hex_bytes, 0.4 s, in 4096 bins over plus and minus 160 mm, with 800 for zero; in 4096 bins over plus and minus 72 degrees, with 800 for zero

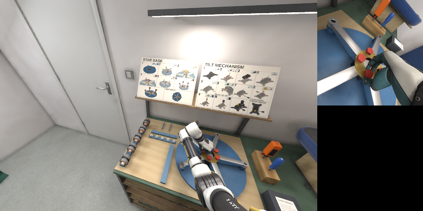R 314 703 449, 0 100 0, 95 0 -30, 21, tips 17 29 124, 23 65 125, 6 65 125, -10 43 56, -22 42 51. Base. Head -13 35. Camera 817, 0 58 81, 100 0 0

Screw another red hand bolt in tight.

8017FE7F57FB804955BAE7F975182880E85A80D80487081F800800800800800800800800800800800
